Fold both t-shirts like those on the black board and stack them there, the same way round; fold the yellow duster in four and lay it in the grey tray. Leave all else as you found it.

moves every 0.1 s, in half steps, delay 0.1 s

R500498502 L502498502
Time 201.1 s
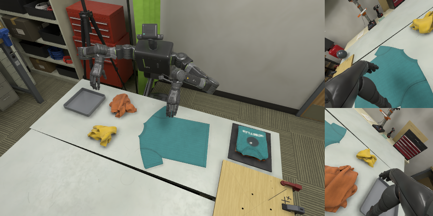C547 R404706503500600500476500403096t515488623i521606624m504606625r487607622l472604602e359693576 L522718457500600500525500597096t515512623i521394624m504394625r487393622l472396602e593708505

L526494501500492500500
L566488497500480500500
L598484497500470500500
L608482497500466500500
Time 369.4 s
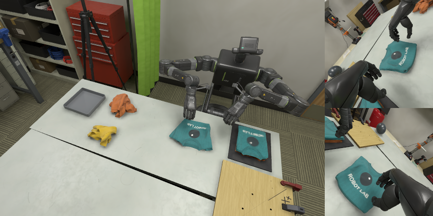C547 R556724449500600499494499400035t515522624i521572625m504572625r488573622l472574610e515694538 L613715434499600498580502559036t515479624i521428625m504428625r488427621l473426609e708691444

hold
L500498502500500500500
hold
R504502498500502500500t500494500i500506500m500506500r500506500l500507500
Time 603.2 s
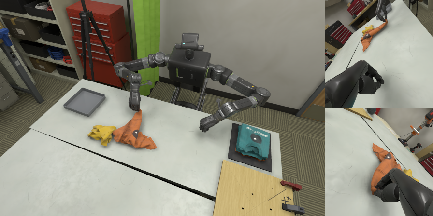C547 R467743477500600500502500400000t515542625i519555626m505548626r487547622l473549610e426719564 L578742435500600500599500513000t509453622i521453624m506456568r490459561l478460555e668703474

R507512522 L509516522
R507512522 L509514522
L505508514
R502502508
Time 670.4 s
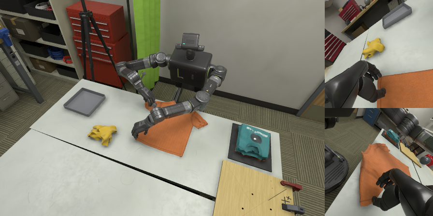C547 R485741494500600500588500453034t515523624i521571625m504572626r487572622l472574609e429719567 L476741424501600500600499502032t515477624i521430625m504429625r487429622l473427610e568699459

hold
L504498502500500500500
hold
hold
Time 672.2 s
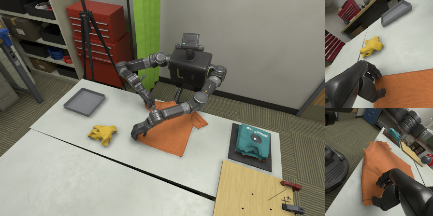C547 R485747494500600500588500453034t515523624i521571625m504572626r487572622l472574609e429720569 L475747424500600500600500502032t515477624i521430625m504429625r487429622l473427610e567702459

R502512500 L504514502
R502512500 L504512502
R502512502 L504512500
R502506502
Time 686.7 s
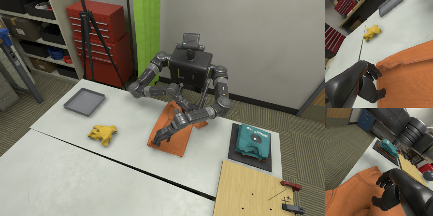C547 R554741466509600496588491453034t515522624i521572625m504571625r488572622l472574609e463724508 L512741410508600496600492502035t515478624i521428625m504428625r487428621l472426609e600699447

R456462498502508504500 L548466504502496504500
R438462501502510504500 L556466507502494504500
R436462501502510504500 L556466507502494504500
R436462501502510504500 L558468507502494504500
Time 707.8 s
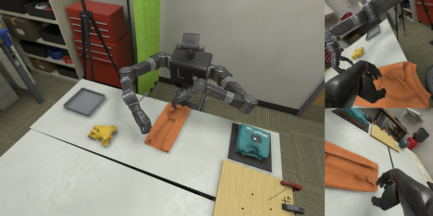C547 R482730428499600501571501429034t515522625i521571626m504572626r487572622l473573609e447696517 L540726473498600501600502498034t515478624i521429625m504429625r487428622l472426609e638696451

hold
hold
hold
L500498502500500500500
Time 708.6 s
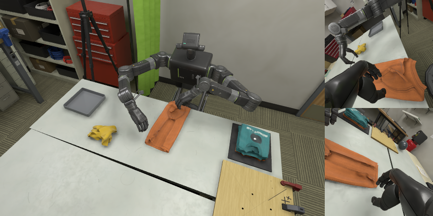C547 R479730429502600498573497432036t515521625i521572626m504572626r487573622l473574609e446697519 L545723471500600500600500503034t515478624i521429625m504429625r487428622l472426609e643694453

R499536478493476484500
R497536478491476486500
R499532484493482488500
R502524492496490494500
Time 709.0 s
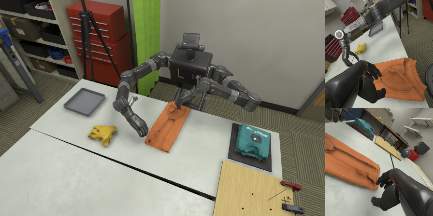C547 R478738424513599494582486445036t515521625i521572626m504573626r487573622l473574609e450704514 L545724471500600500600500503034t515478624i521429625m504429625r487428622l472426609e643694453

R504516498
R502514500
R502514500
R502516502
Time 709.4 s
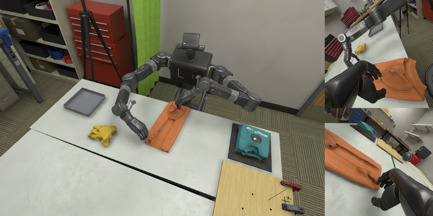C547 R479742423516598493584483449036t515521625i521572626m504573626r487573622l473574609e453707512 L545723471500600500600500503034t515478624i521429625m504429625r487428622l472426609e643694453

R504514502
R504516502
R506510500
R510506498
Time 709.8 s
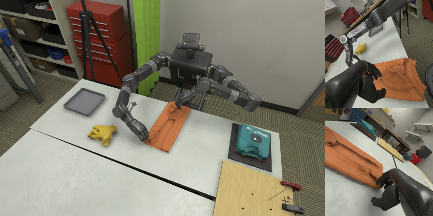C547 R479746423516599494584483449036t515521625i521572626m504573626r487573622l473574609e453709512 L545724471500600500600500503034t515478624i521429625m504429625r487428622l472426609e643694453

R514500497
R516498495
R516498495
R516498495
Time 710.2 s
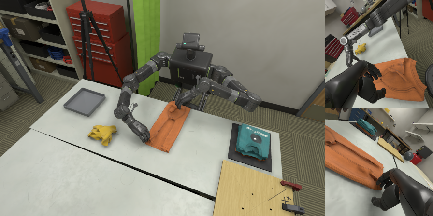C547 R482747421516599494584483449036t515521625i521572626m504573626r487573622l473574609e454710511 L545724471500600500600500503034t515478624i521429625m504429625r487428622l472426609e643694453

R516498497
R516498497e506496492
R516498497e506496492
R516498495e508496490
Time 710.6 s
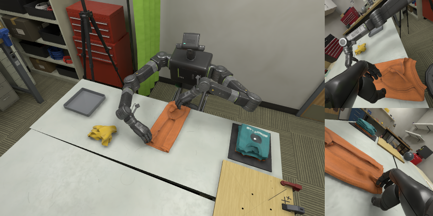C547 R485747420516599494584483449036t515521625i521572626m504573626r487573622l473574609e456710510 L545724471500600500600500503034t515478624i521429625m504429625r487428622l472426609e643694453

R516498497e512500491
R516500497e512500491
R516498497
R516500495
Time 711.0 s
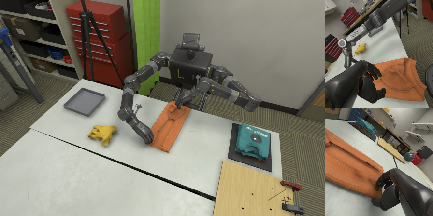C547 R488747419516599493584483449036t515521625i521572626m504573626r487573622l473574609e457709509 L545723471500600500600500503034t515478624i521429625m504429625r487428622l472426609e643694453

R516498495
R516498497
R516498497
R516498497
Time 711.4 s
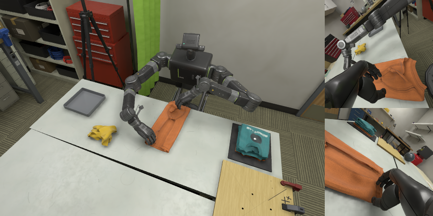C547 R491747417516599494584483449036t515521625i521572626m504573626r487573622l473574609e459709507 L545724471500600500600500503034t515478624i521429625m504429625r487428622l472426609e643694453

R518498497
R516498497
R516498497
R516498495
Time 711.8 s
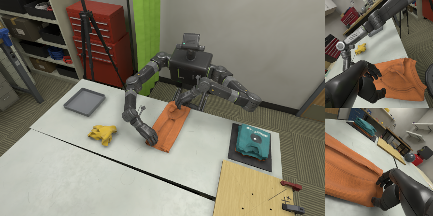C547 R494747416516599494584483449036t515521625i521572626m504573626r487573622l473574609e460709506 L545724471500600500600500503034t515478624i521429625m504429625r487428622l472426609e643694453

R514492497
R510480498
R504470502
R504466502
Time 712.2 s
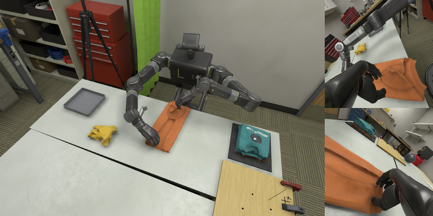C547 R497746415516599494584483449036t515521625i521572626m504573626r487573622l473574609e462709505 L545724471500600500600500503034t515478624i521429625m504429625r487428622l472426609e643694453

R504466504
R504468502
R503468514500508502500
R504470534502520504500e450484536
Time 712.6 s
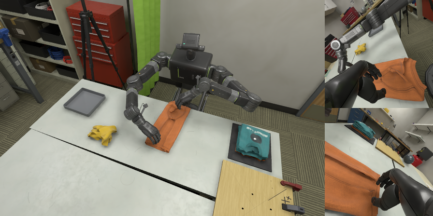C547 R498740415516599494584483449036t515521625i521572626m504573626r487573622l473574609e462706504 L545724471500600500600500503034t515478624i521429625m504429625r487428622l472426609e643694453

R505470554504530506500
R507472562506534504500
R509472563506536504500
R509472563508536504500
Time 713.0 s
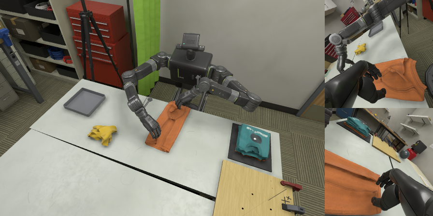C547 R499735423511599493575487435036t515521625i521572626m504573626r487573622l473574609e451702513 L545724471500600500600500503034t515478624i521429625m504429625r487428622l472426609e643694453

R509472563508536506500
R507472560508536506500
R507472560506536506500e476456535
R507472558506536504500e482456531
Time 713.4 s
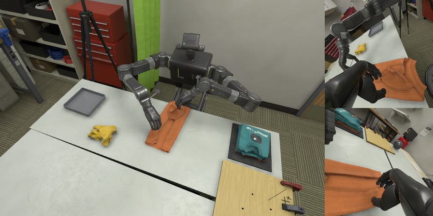C547 R500730435506600496557493418036t515521625i521572626m504573626r487573622l473574609e443695522 L545724471500600500600500503034t515478624i521429625m504429625r487428622l472426609e643695453

R507472558506536504500
R507472558508536506500
R506478548506528506500
R505488526504516502500
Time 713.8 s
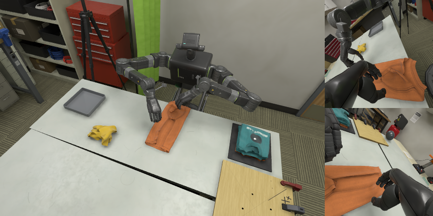C547 R501725446501600498536498407036t515521625i521572626m504573626r487573622l473574609e440687528 L545724471500600500600500503034t515478624i521429625m504429625r487428622l472426609e643694453

hold
hold
hold
hold
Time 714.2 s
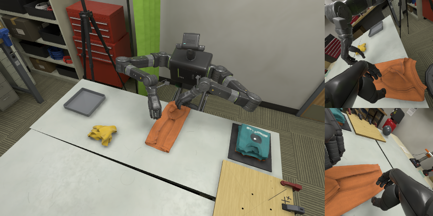C547 R502724450500600500529500404036t515521625i521572626m504573626r487573622l473574609e440685529 L545724471500600500600500503034t515478624i521429625m504429625r487428622l472426609e643694453

hold
R502496502
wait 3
R509500522502502500500 L504500492502488500500
R518502543502506500500 L509502484502474498500
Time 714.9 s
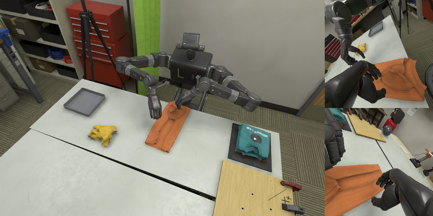C547 R502724450500600500529500404036t515521625i521572626m504573626r487573622l473574609e440685529 L545724471500600500600500504034t515478624i521429625m504429625r487428622l472426609e643694453

R525502555504508500500 L513502481502466496500
R525502555504510498500e495488512 L513502483502466496500
R525502553504510498500 L513502481502468498500
R523504553504508498500 L513504479502468498500
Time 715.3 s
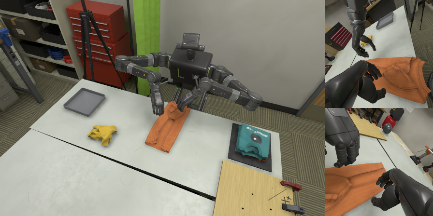C547 R507724460501600502523502403036t515521625i521572626m504573626r487573622l473574609e439683531 L547724467502600502597498525034t515478624i521429625m504429625r487428622l472426609e644694453

R523502555504508498500 L513502479502466498500
R523502555504508498500 L511502481504466496500
R523502555504508500500 L511502481502466496500
R524504551504508500500 L511504481502470496500
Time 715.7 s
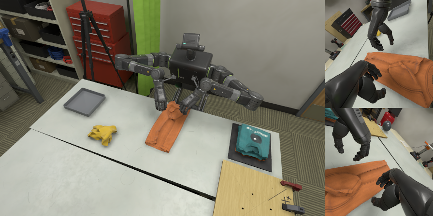C547 R511725470502600505518504402036t515521625i521572626m504573626r487573622l473574609e438682533 L549725462503600505589495546034t515478624i521429625m504429625r487428622l472426609e646693454

R516502533 L509502488500480498500
R507500514
hold
hold
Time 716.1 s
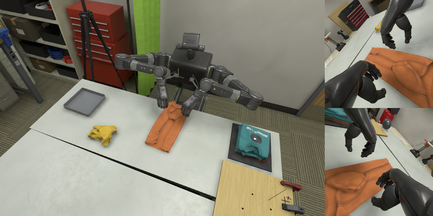C547 R514726476502600506515506401036t515521625i521572626m504573626r487573622l473574609e438681533 L551726460503600506582494556034t515478624i521429625m504429625r487428622l472426609e645693454

hold
R500498502
B496500500
B483500500
B468500500
B458500500
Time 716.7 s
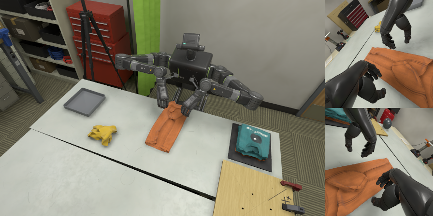C547 R514727477503600507515506401036t515521625i521572626m504573626r487573622l473574609e439681535 L551727461503600507582494556034t515478624i521429625m504429625r487428622l472426609e646693456

B461500500
B473500500
L494504492502500500500
L495506488
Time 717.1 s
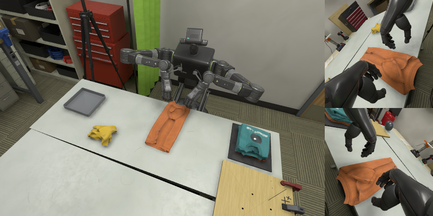C547 R521725493502600505515505401036t515521625i521572626m504573626r487573622l473574609e445681549 L558725478503600505583495556034t515478624i521429625m504429625r487428622l472426609e652692470

hold
hold
hold
hold
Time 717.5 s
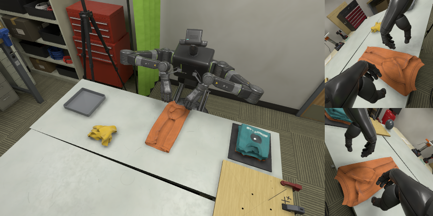C547 R520726491503600507515506401036t515521625i521572626m504573626r487573622l473574609e445681549 L557726475503600507583494556034t515478624i521429625m504429625r487428622l472426609e652693470

hold
hold
hold
hold
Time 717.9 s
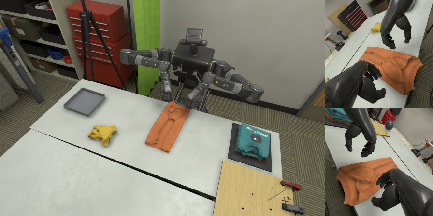C547 R521726492502600506515506401036t515521625i521572626m504573626r487573622l473574609e445681549 L557726476503600506583494556034t515478624i521429625m504429625r487428622l472426609e652693470

hold
R504514506498502500500 L496514508498500500500t500501500i500499500m500499500r500499500l500499500
R508530508496502502500 L491530514496498502500
R511540513496502502500 L489540519496498502500
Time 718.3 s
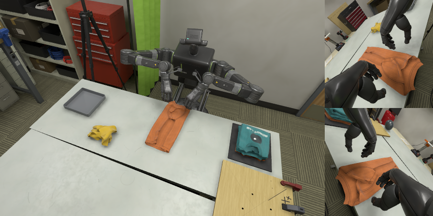C547 R521728492502600505514505401036t515521625i521572626m504573626r487573622l473574609e445681549 L557728477503600506582495556035t515478624i521429625m504428625r487428622l472426609e652693470

R511538511496504502500 L489538519496498502500
R509538512496504502500 L489538519496498502500
R509540512496504502500 L489540519494498502500
R511540513494502502500 L487540519494498502500
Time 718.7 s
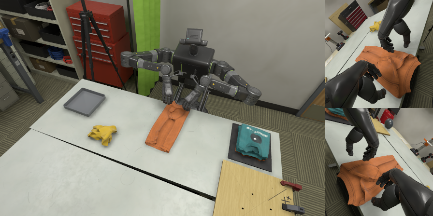C547 R523736494501600503512503401036t515521625i521572626m504573626r487573622l473574609e445685547 L555736480501600503582497558036t515479624i521428625m504428625r487427622l472425609e650697469

R511538511496502502500 L489536517496498502500
R508522506496502502500 L493522512
R502508504 L498508506498500502500
hold
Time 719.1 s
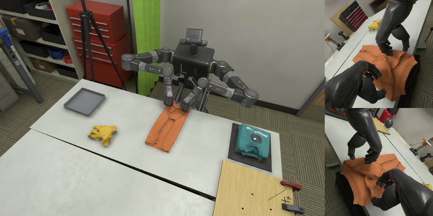C547 R525742495500600500510500401036t515521625i521572626m504573626r487573622l473574609e446689544 L553742482500600501581499559036t515479624i521428625m504428625r487427622l472425609e646701467

hold
hold
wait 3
R500500500
hold
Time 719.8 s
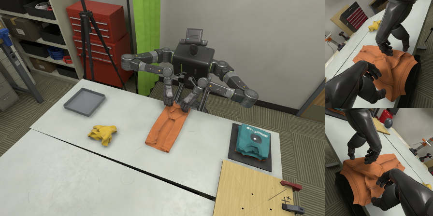C547 R525742495500600500510500401036t515521625i521572626m504573626r487573622l473574609e446689544 L553742482500600500581500558036t515479624i521428625m504428625r487427622l472425609e646701467

hold
R500498502
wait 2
R500504502e500496500 L500504500
R502510500 L500512500
R502514500 L500516500
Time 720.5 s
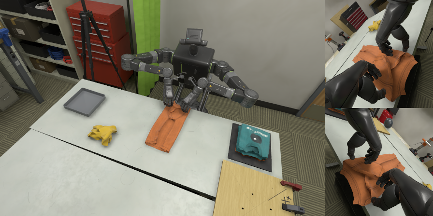C547 R524743495500600500510500401036t515521625i521572626m504573626r487573622l473574609e446689544 L553742482500600500581500558036t515479624i521428625m504428625r487427622l472425609e647701467

R502514500 L500514500e500504502
R502516500 L500514500e500502502
R502516500 L500514500
R502516500 L500516500
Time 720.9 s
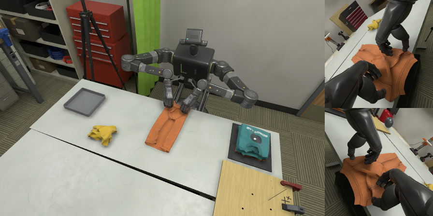C547 R525746494500600500510500401036t515521625i521572626m504573626r487573622l473574609e446691543 L553746482500600500581500558036t515479624i521428625m504428625r487427622l472425609e647703468

R502514498 L500516500
R502514498 L500516500
R502514500 L500514500
R500510502
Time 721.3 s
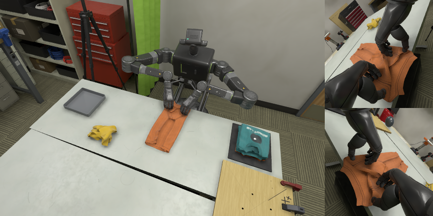C547 R525749494500600500510500401036t515521625i521572626m504573626r487573622l473574609e447693543 L553749482500600500581500558036t515479624i521428625m504428625r487427622l472425609e647705468

R500506502i500501499 L500506502t500500501i500499501
Rt500500499 Lr500502500l500502500
R500506502502500500500 Lt501495499i500501500m500501500r500505500l500505500
Lt501491498i500503499m500502500r500506500l500506500
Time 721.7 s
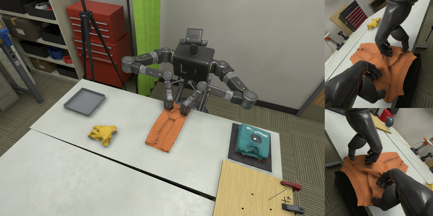C547 R525750494500600499510499401036t515521625i521572625m504572625r487573622l473574609e447694542 L552750482499600500581501558036t515479624i521429625m504428625r487427622l472426609e647705468

Rt500501500 Lt501494499
Rt500503500m500499500r500496500l500496500 Lt500498500i500501500
R500504502t501512499i500496500m500497500r500495500 L502504502t500495499i500503500m500502500
R498504500t502522495i500490499m500494499 L500504500t501485496i499508498m500504499r500501500l500501500
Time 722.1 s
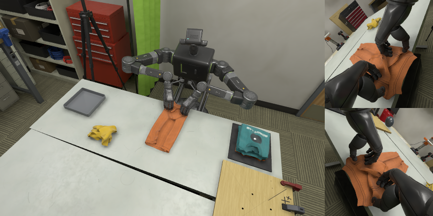C547 R525750494500600499510499401036t515521624i521572625m504572625r487572622l473574609e447694542 L552750481499600499581501558027t515473623i521431624m504430624r487433622l472431609e647705468

R498504498t503529491i500485497m500492498r500497500l500497500 L500504496t503474491i499514496m500507498r500502500
R496504496t502523491i500486496m500491498r500496500l500496500 L500504496t503477492i499513497m500507499r500503500l500502500
R496502496t501514494i500489497m500492499r500494500l500494500 L500502496i500510498m500506499r500503500l501503500
R496502498t501510496l500495500 L498500496i500510498m500506500r500503500l501504500
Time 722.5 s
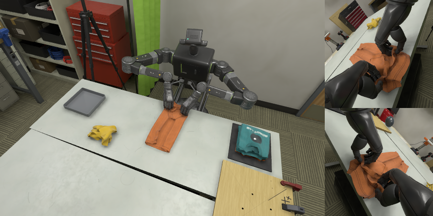C547 R525750493500600500511499401002t517545618i521561623m504564623r487566622l473569609e447694542 L552750481499600500581501558003t517455618i520439623m504436623r488435622l472432609e647705468

R496502498t501511496i499489497m500494499r500496500l500496500 L498502494t501488495i500511497m500506499r500504500l500504500
R496502496t501512495i499488497m500494499r500497500l500496500 L498502494t501487495i500512497m500506499r500504500l500504500
R496502496t501514494m500494498r500496500 Lt501486494i499513496m500506498r500504500l500504500
R496502496i500487496m501494498l500497500 L498502496t501485493m500506498l500503500
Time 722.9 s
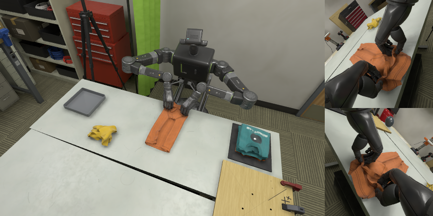C547 R524750492500600499511499401001t517545619i521561624m504560624r487561622l473563609e447694543 L551750480499600500581501558001t517455619i521440624m504440624r488440622l472437609e647705468

R494502496t501515493i500486495m501493498r500497500l500498500 L498504494t501484492i499514495m500506498r500503500l500503500
R494502494t501516493l500498500 L498504494
L500504494t501483492m500506498
Rm500493498r500499500l500498500 Li500514495l500501500
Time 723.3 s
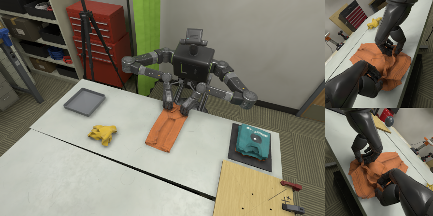C547 R524750491500600500511500401000t517545620i522561624m505559624r487557622l472559609e446694543 L551750479499600500581501558000t517456620i520440624m504441624r488443622l472441609e647705468

Ri498485495r500499500 Li500515495r500501500
Rt501517492 Lm501506498r500502500l500501500
Rm500492497r500499500 Lt501482492l500501500
R498504502i500484494r500499500l500499500 L500504502i499515494m501506498l500501500
Li498516494l500501500
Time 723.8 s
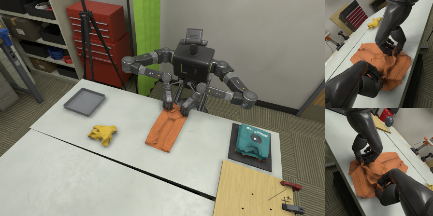C547 R524750490500600499511499401000t517545620i521561625m504559625r487556622l472557609e447694543 L551750478499600500581501558000t518455621i522440625m504443624r488445622l472443609e647705468

Rt502518492r500499500 Lt501481491m500507498r500501500l500501500
hold
Rr500499500 Li500517494r500502499l500501500
Rm500492497 Lt502480490m501507497l500501500
Rt501518491r500499500l500499500 Ll500502500
R498496498i498483494 L500496498502500498500i498518493r500501500
R496484494504500500500t501519491m501491496 L498486496
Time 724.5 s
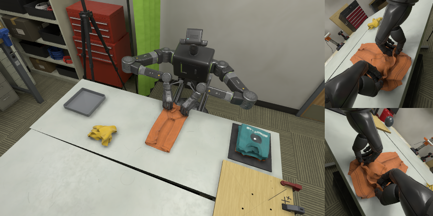C547 R524750490500600499511499401000t517545621i522561625m504559625r487555622l472556609e446694543 L551750478499600499581501558000t518455621i522441625m504444624r488447621l472445609e647705468

R494474490504500498500i499483494 L496474492502500498500
R494466490r500499500 L494466490502500498500m500507497r500501500
R494466492502502498500i500482493 L494464490502500498500t502479490
R494466492l500499500e502476504 L494468490504500498500
